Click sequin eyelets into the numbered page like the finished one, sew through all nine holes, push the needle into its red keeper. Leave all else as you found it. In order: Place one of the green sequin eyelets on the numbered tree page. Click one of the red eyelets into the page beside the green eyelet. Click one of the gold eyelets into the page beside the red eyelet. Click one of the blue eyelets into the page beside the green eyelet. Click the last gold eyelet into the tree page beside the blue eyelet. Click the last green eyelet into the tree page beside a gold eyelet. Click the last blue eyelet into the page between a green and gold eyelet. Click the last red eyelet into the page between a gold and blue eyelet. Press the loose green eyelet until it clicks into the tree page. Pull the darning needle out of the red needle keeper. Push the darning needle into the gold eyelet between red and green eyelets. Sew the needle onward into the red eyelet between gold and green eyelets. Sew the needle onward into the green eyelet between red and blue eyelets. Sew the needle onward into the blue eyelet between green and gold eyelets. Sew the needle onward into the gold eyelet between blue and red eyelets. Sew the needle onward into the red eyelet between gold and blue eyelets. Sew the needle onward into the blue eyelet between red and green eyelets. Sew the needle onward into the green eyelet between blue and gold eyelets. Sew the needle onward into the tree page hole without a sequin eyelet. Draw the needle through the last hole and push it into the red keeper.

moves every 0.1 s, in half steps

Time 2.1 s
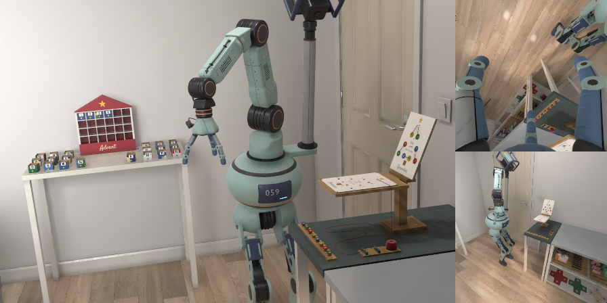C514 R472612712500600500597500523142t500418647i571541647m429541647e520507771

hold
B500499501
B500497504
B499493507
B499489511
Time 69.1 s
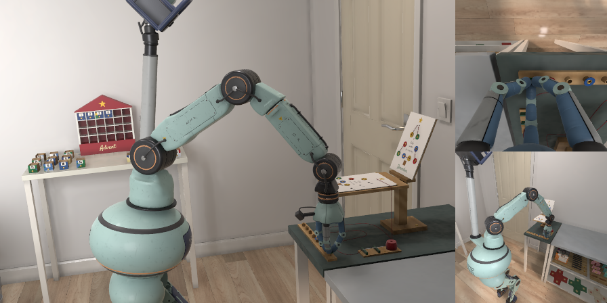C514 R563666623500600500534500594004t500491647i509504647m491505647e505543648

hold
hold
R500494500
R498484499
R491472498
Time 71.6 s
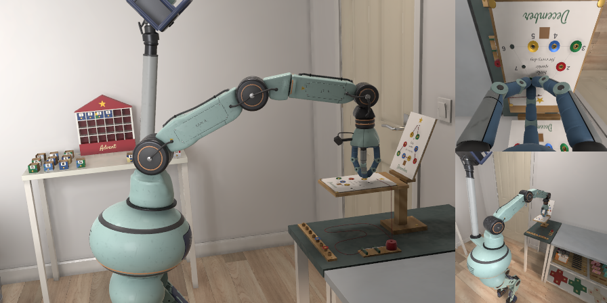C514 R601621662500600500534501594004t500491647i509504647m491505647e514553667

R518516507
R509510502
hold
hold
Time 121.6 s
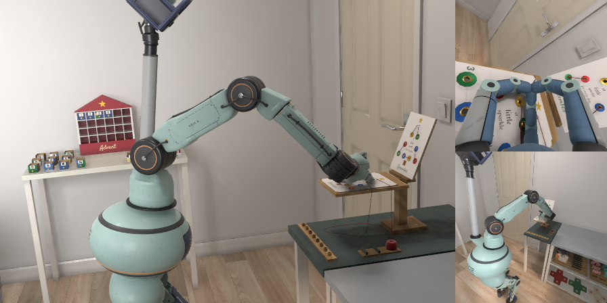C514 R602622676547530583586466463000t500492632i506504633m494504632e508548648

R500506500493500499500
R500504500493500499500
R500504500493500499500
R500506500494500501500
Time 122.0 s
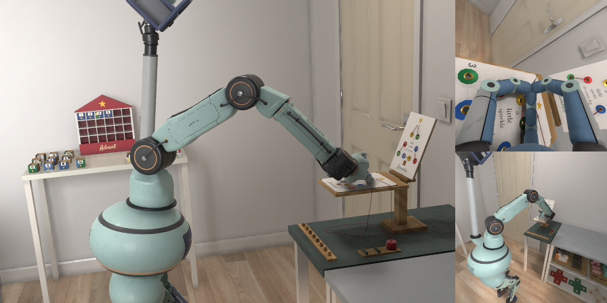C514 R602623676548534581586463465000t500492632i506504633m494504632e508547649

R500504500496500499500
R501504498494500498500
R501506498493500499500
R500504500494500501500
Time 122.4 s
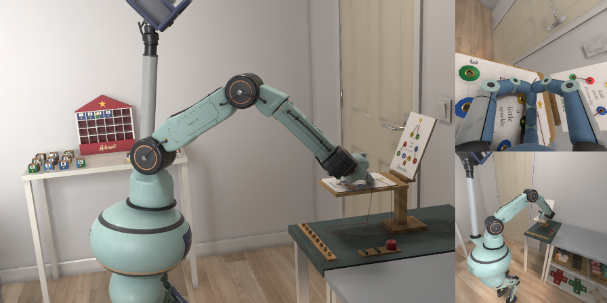C514 R602624676548538579586461467000t500492632i506504633m494504632e507546649

R500502503494500501500
R500502503493500499500
R499502502494500498500
R499502502496500499500
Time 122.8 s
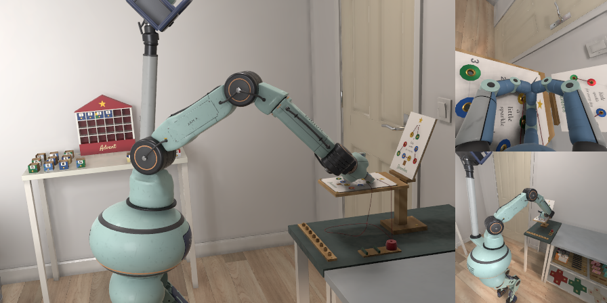C514 R602624676548541577585459468000t500492632i506504633m494504632e506545650

R502502501494500501500
R502502501493500499500
R500502503493500499500
R500502503493500499500
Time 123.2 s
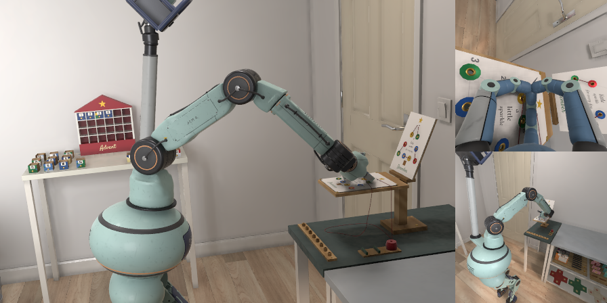C514 R602624676549545575585457471000t500492632i506504633m494504632e506543651

hold
R500504503497500500500
hold
R500504503498500499500
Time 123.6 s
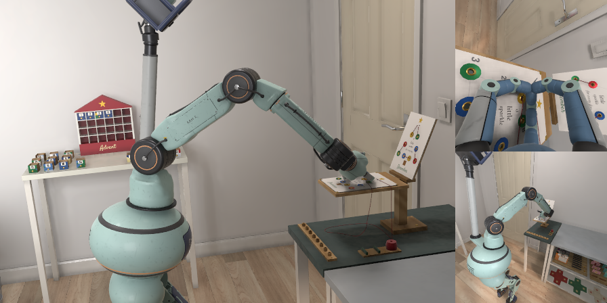C514 R602624676549546574585456471000t500492632i506504632m494504632e505542651

hold
hold
R502502501t500505497m506496495
Rt500503498i496497496m504497497
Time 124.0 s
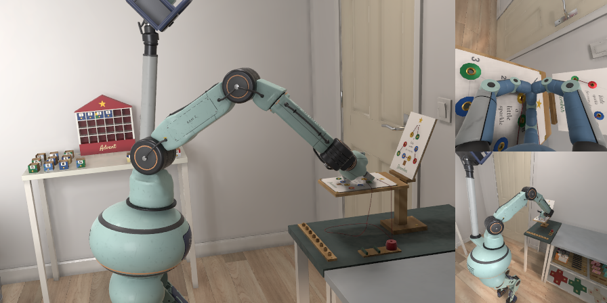C514 R602624676549546574585455472000t500492632i506504632m494504632e505542652

Rt500498500i501500499m499500499
Rt500495501i505502500m495502501
R497498495
R492492488t500496501i506502501m496502501
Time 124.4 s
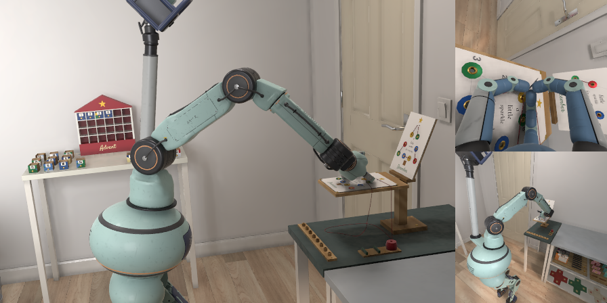C514 R601624675549546574585455472008t500488633i510506632m490506632e505542651

R490486484i503501501
R489482483
R485474477
R481468473i499500500
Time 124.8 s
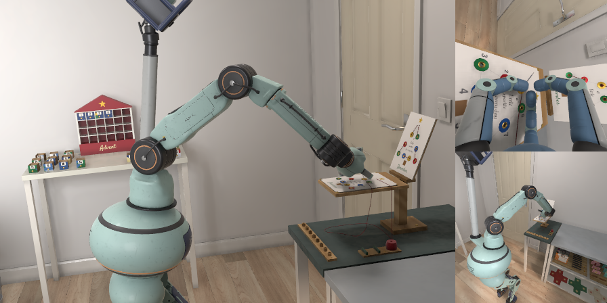C514 R599620672549546574585455471011t500487633i512507633m489506632e502539650

R485470477
R490480487
R495492493
hold
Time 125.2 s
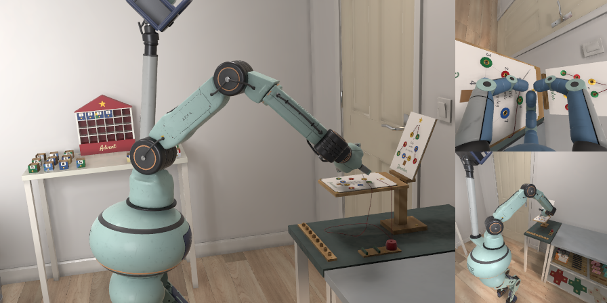C514 R596616668549546574585455472010t500487633i511507633m489506632e500536649

hold
R500498500498502509500
R497494500497504519500
R494488498494508532500
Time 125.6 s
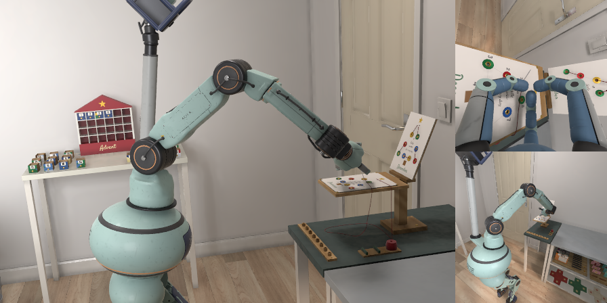C514 R596615668546552572588464470010t500486633i511507633m489506632e499535650

R494484492489514541500
R496478486485520542500
R497476482482524540500
R493486481479526540500
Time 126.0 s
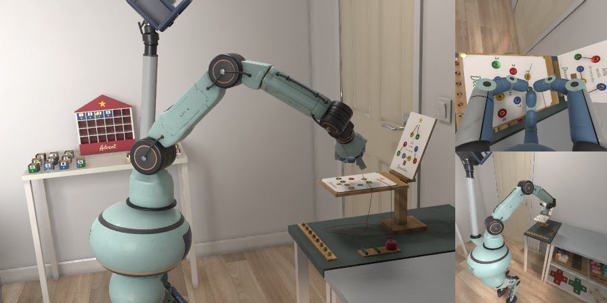C514 R595611665538570561591485461010t500486633i511507633m489506632e496531653

R487502484477526540500
R479516490471524538500
R472528493468522536500
R468534491463520535500
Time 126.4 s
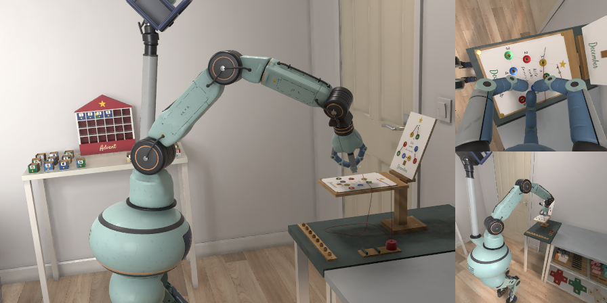C514 R589616661522591534583501444010t500486633i511507633m489506632e495529658

R471534488462520530500
R476526485458520525500
R481518482453520518500
R491508477453522510500
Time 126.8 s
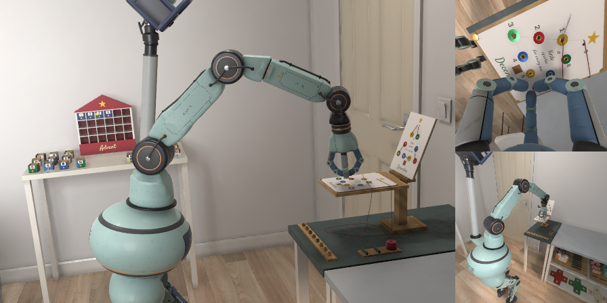C514 R584621657510599505575496434010t500486633i511507633m489506632e496529665

R499498476451522503500
R509486476451520496500
R519476480453520487500
R528466485454518480500
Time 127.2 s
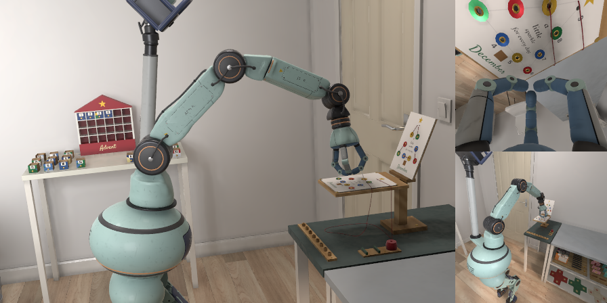C514 R586618651512594469563469429010t500486633i511507633m489506632e497529671

R535458493457514474500
R541450501459512468500
R543444507463508464500
R541448513471504466500
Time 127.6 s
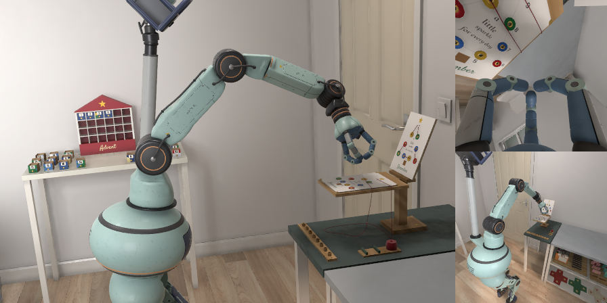C514 R597605651530574439542433439010t500486633i511507633m489506632e497529678

R536454517478502471500
R527466515485500477500
R518476510490500484500
R508490506494500492500
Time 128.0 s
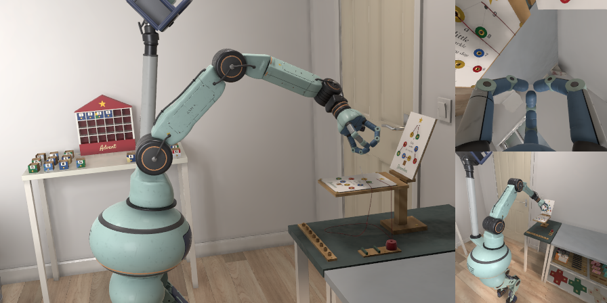C514 R602598653539562432531422446010t500486633i511507633m489506632e496529681

R503498503
hold
hold
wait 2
B500501500
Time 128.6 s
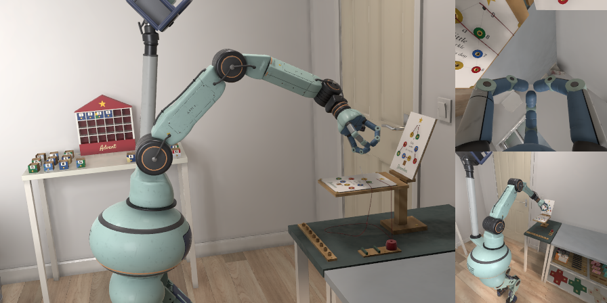C514 R602598653540561432531421447010t500486633i511507633m489506632e497529681

B500503498
B499506497
R499500502 B499510495
B499513494
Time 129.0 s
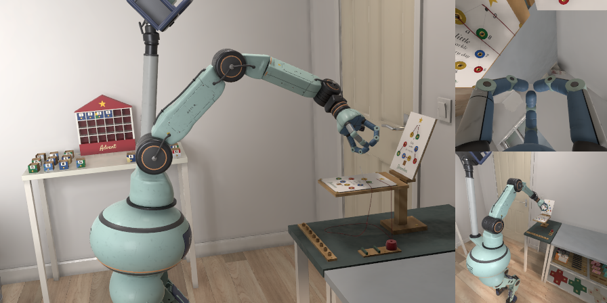C514 R601598655539561431530421446010t500486633i511507633m489506632e496529683

B499516492
B499519491
B499521489
B498524488
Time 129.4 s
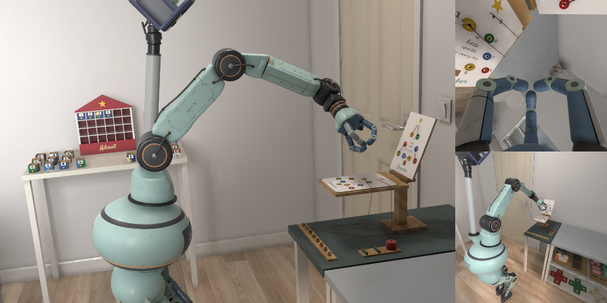C514 R601598658537561430529421446010t500486633i511507633m489506632e496529690

B498527486
B498529485
B498531485
B498533484
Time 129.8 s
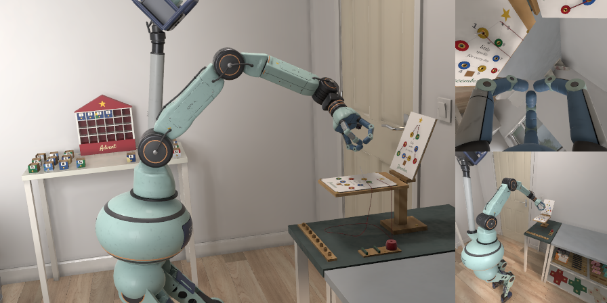C514 R599598664534561429526421444010t500486633i511507633m489506632e496529700

B498535483
B498536482
B498537481
B498538481
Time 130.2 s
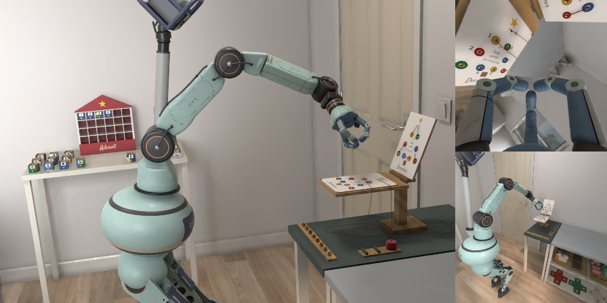C514 R597598671530561427523421443010t500486633i511507633m489506632e497529713

B498538481
B498538480
B497538480
B497538481
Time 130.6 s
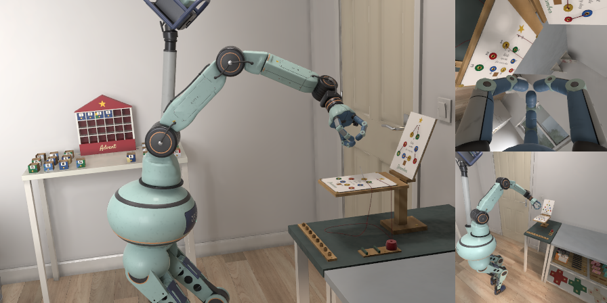C514 R596598679525561425519421442010t500486633i511507633m489506632e498529726

B498538482
B498537482
B498536482
B498534482
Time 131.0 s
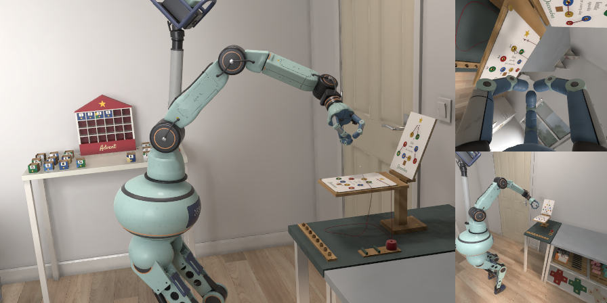C514 R595598686521561424516421441010t500486633i511507633m489506632e500529739

B498533483
B498531485
B498529486
B498527487
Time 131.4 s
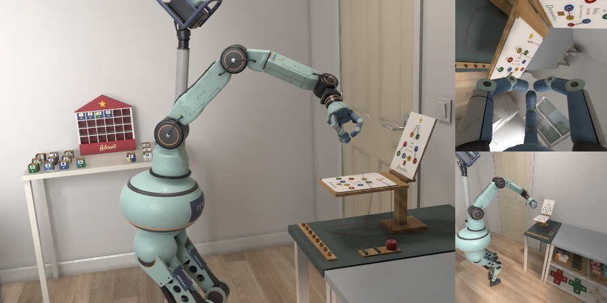C514 R595598691518561423513421440010t500486633i511507633m489506632e503529750

B498524488
B499521489
B499518490
B499516492
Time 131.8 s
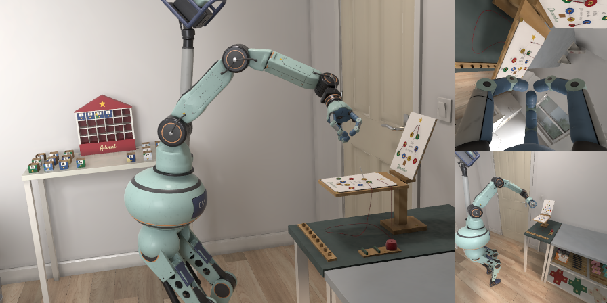C514 R595598696515561422511421440010t500486633i511507633m489506632e504529757

B499512494
B499509495
B499506497
hold
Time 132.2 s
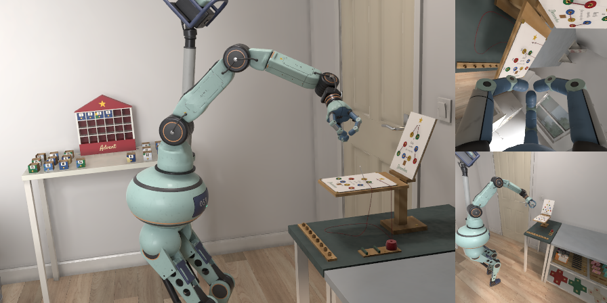C514 R595598698514561422510421440010t500486633i511507633m489506632e505529760

hold
hold
R500504500
R499516502e500516500
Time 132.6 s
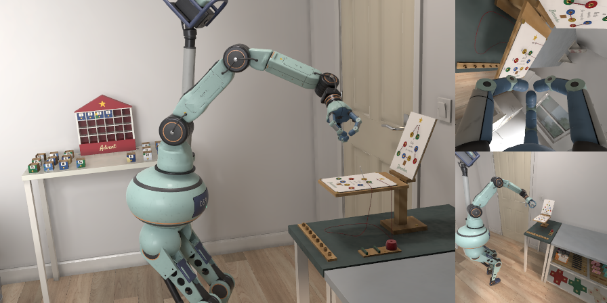C514 R595598698514561422510421440010t500486633i511507633m489506632e505529760

R499528502e497532500
R497528500e497538500
R500512500e497524500
hold
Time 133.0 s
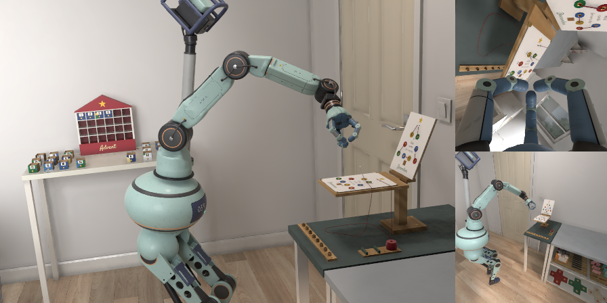C514 R594603698514561422510421440010t500486633i511507633m489506632e505536761

R504500498
R501500498
hold
hold
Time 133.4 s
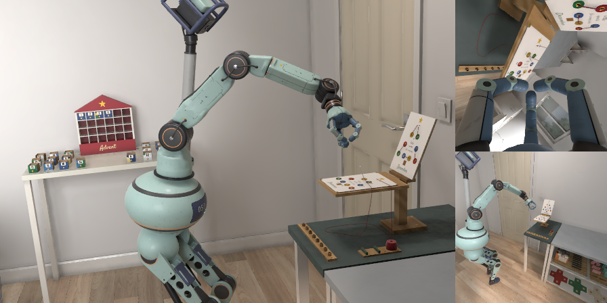C514 R595603698514561422510421440010t500486633i511507633m489506632e505536760

hold
hold
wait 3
R502522501490500499500
R504548501477500496500
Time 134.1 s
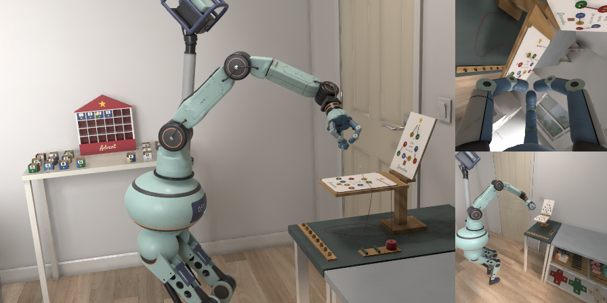C514 R595607698514557419510418444010t500486633i511507633m489506632e506536761

R509576502465500495500
R510592503457500493500
R510602503452498491500
R512604502451498493500
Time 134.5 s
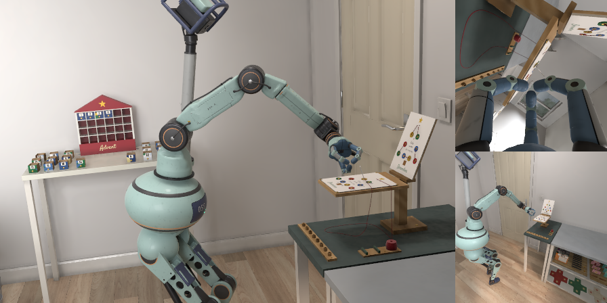C514 R597626698517528405505404473010t500486633i511507633m489506632e517550763

R511596499452498491500
R509586492451498490500
R508564478450498492500
R507540467452500491500
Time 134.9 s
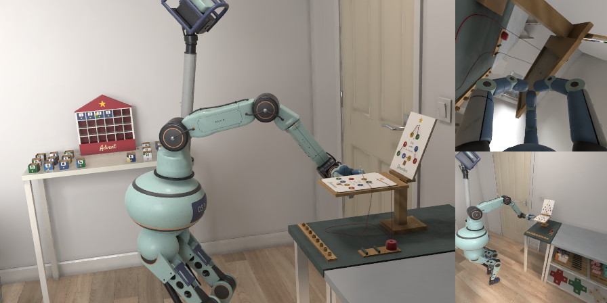C514 R599641694518491402499400509010t500486633i511507633m489506632e529578762

R505528460452500491500
R506518455454500493500
R507504451460498492500
R507492448465498492500
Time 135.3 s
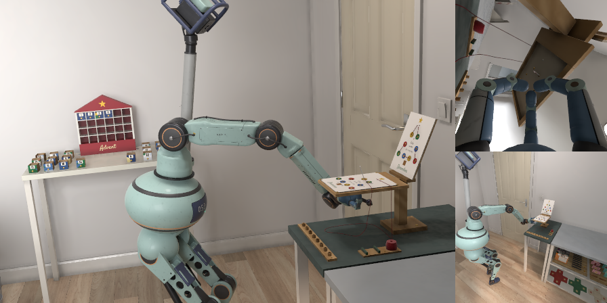C514 R601643685516459410492409540010t500486633i511507633m489506632e531604754

R508482444470498493500
R508476444474498494500
R506478455483498496500
R504484470488498498500
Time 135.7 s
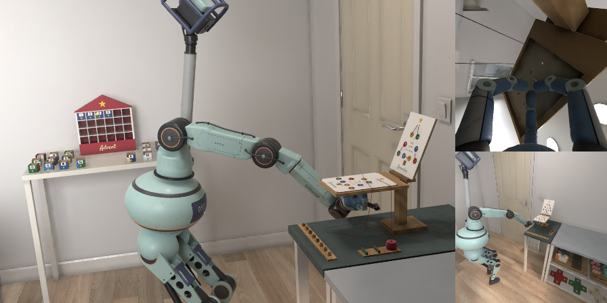C514 R602638675515444418487417554010t500486633i511507633m489506632e527620747

R503490484
hold
R501500498500500500500
R500500500
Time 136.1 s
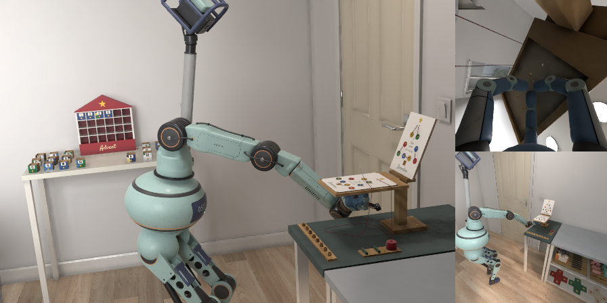C514 R602638673515443419487418556010t500486633i511507633m489506632e526622746

hold
hold
hold
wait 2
R501494493500496500500
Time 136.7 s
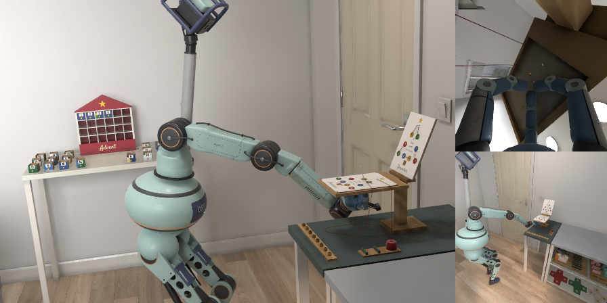C514 R602638673515443419487418556010t500486633i511507633m489506632e526622746

R500488484499492502500
R497488482499490502500
R497488482500492500500
R500488484500494500500
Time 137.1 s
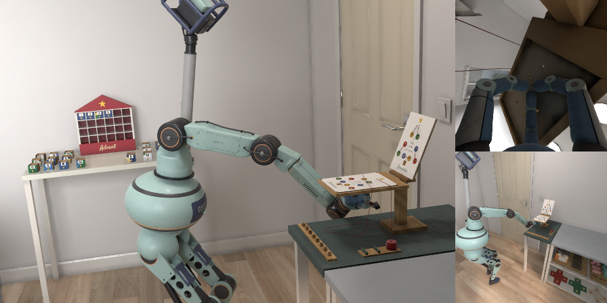C514 R602635669521443421483418555010t500486633i511507633m489506632e526616742

R503490487
R502494488
R501496493
R501496496
